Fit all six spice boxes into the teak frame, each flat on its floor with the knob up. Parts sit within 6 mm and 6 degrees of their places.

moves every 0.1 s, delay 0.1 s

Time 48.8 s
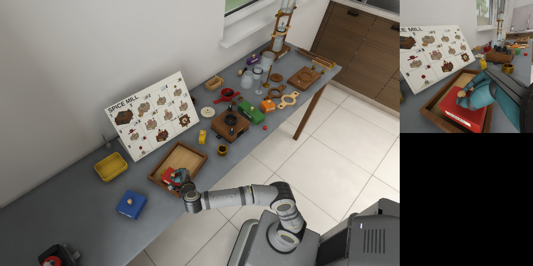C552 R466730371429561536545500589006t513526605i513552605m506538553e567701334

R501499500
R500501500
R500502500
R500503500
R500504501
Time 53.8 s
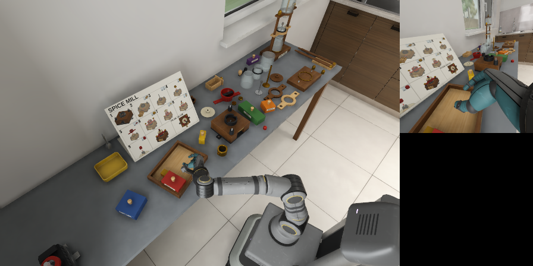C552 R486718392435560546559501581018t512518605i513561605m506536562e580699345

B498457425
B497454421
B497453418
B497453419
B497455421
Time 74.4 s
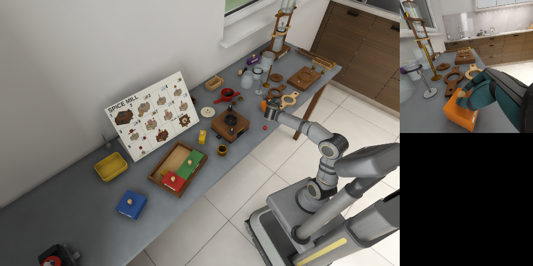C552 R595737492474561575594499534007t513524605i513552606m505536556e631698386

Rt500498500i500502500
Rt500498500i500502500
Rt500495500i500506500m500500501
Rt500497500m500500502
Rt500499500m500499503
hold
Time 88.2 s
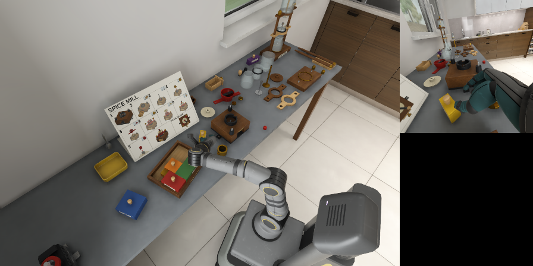C552 R502729423473562574594500534018t512518604i513561605m506537562e562698347

hold
hold
hold
R497505509
R495510517
R492516526
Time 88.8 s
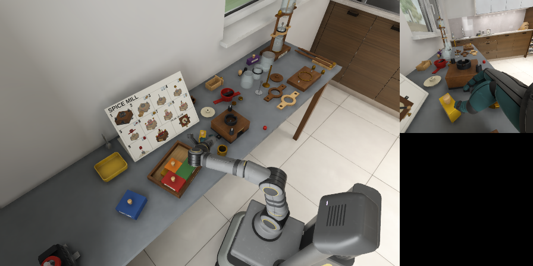C552 R502730424473562574594500534018t512518604i513561605m506537562e562698347

R491519529t501503500i500499500
R490518528
R491516524t501507499i501495500m500500498
R494511517t500501500i500498500m499500500
Rt500503500i500498500
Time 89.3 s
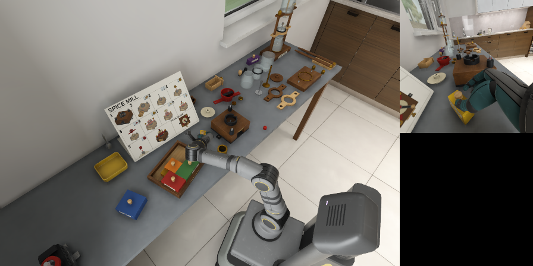C552 R499736433474562574594500534013t513522604i513558605m506537562e557700352

Rt499498501i499501501m500500501
Rt500502500i500498500m501500500
Rt500501500i500499500
Rt500505500i500495500
Rm499500500
Rt500504500i500496500
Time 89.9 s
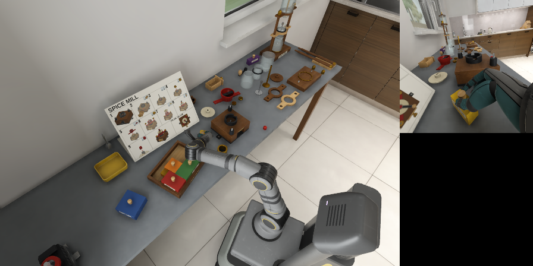C552 R498737435473562574594500534010t513524604i513556605m506536562e555701354

Rt500505500i500495500
Rt500503499i500496499
Rt500506498i501493498m500500498
Rm501500497
Rt500509498i501492498
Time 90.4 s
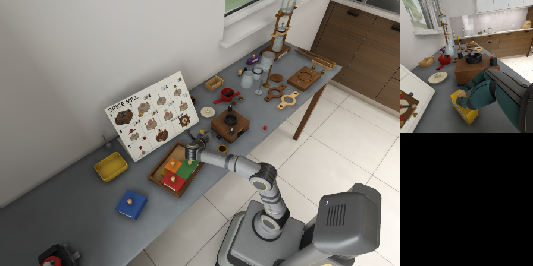C552 R498737435473562574594500534006t513526605i513553605m505537561e555701354

Rm500500497
hold
Rt501508498m500500497
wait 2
R500488501m500500498
R500477500
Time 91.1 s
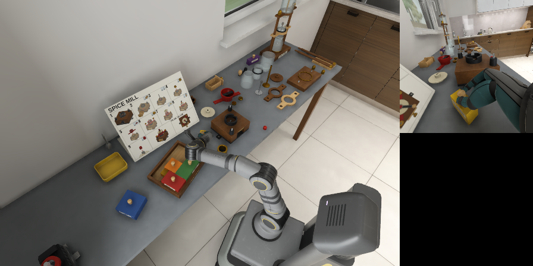C552 R498737435473562574594500534005t513527605i513553606m506537556e555701354

R498466498
R495462494500498500500
R487465485500492499500
R479469476500485499500
R471473467500480500500
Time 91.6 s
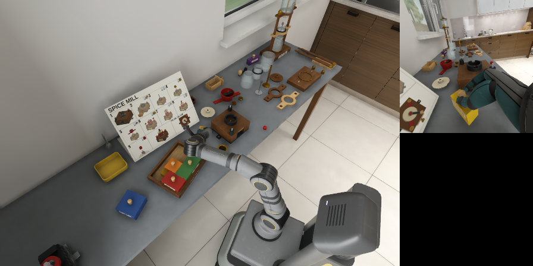C552 R497727433472562573593500536005t513527605i513553606m506537555e556701353

R466476462500476500500
R463478459501475500500
R462479457500474500500
R462481456500474500500
R461483456500474500500
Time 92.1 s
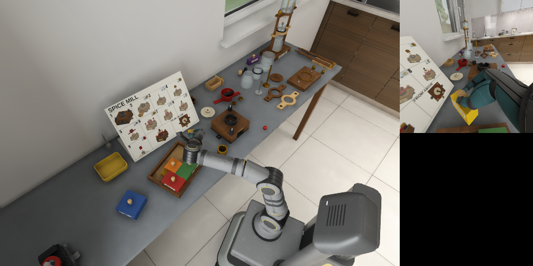C552 R484718419453562563579499561005t513527605i513553606m506537555e560698347

R461485456500475500500
R460488456500475500500
R460491456500475500500
R459494456500474500500
R459498456500474500500
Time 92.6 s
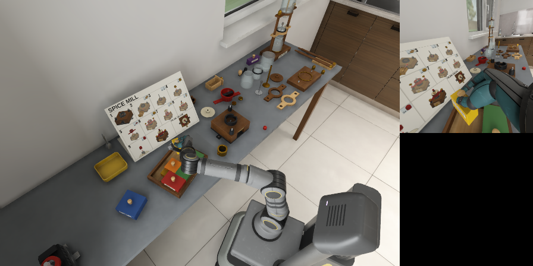C552 R468712402435562544555499583005t513527605i513553606m506537555e562697344

R459503456500474500500
R460509457499474500500
R462513458499475500500
R467515465499478500500
R474515472500482500500
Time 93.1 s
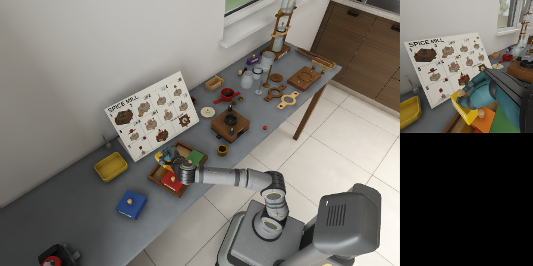C552 R453714385424562520525499597005t513527605i513553606m506537555e560698343

R483511482500488500500
hold
hold
hold
hold
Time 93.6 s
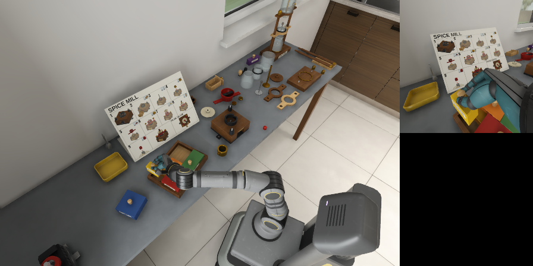C552 R446718377422562507509499600005t513527605i513553606m506537555e559698343

hold
R500508501500499501500
R500516501
R500524501500498501500
R500527500500499501500
R500526501
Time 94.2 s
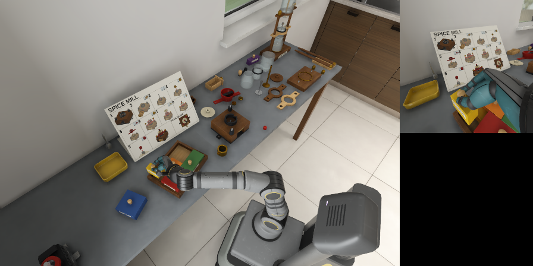C552 R445722377422562506507499600005t513527605i513553606m506537555e560698343

R500523500
R500516501
hold
hold
hold
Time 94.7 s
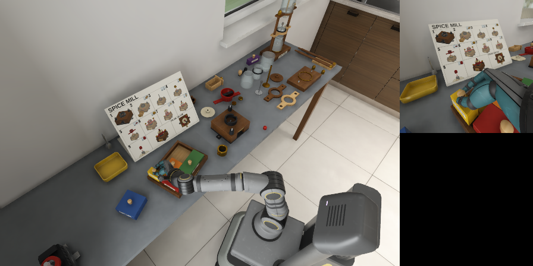C552 R445729377421561506507499600005t513527605i513553606m506537555e560698343

hold
hold
R504500501
R506500502
R508500503
R506500502
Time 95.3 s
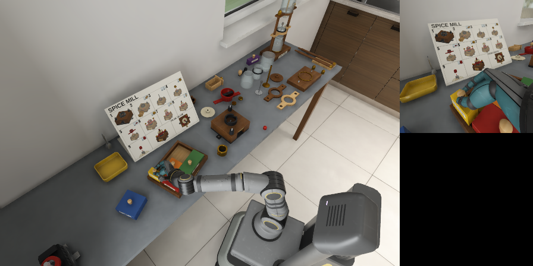C552 R446730377421561506507499600005t513527605i513553606m506537555e561698343

R504501502
R502502501
R501504501
R501505501
hold
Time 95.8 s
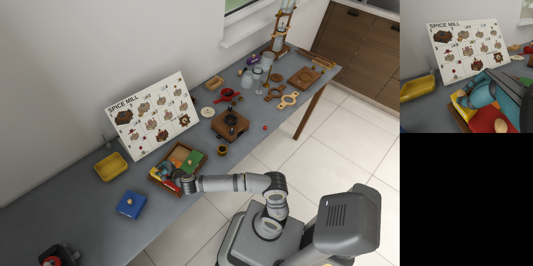C552 R448730377421561506507499600005t513527605i513553606m506537555e562697342

hold
hold
hold
R499503500
R499507500500501500500
R499510500
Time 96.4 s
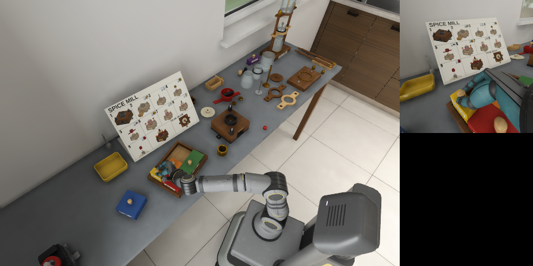C552 R448731377421561506507499600005t513527605i513553606m506537555e562697342

R499510500
R500509500
R500508500t500506498i501494498m500501500
Rt500502500i500498500m500501500
R500503501t500499500i500501500m500499500
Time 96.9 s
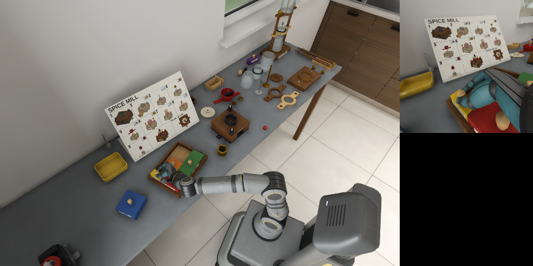C552 R447735377421561507508499600005t513527605i513553606m506537555e561698343

Rt500499500i500501500m500499500
Rt500498500i500502500
Rt500497500i500502500
Rt500494500i500505500m500500501
Rt500496500i500503500m500500504
Rm500500505
